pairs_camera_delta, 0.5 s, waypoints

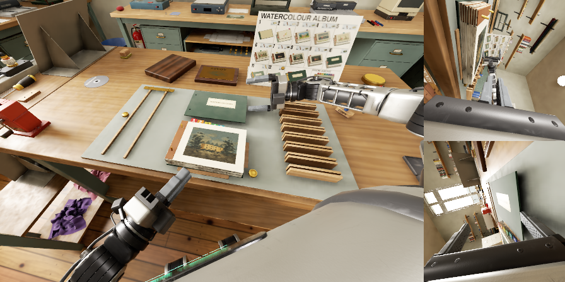R 147 -171 573, -95 1 30, 24 64 73, 110. L -64 81 353, 59 -66 48, -7 -62 -78, 10. Base. Head -20 52. Camera 436, 0 -62 -79

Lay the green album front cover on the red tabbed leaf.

R: position x=-3 y=+5 z=+6 rotation rx=+0.4 ry=-0.2 rz=+0.2 grip=+1 | L: position x=+0 y=+0 z=+0 rotation rx=+0.2 ry=+0.0 rz=+0.0
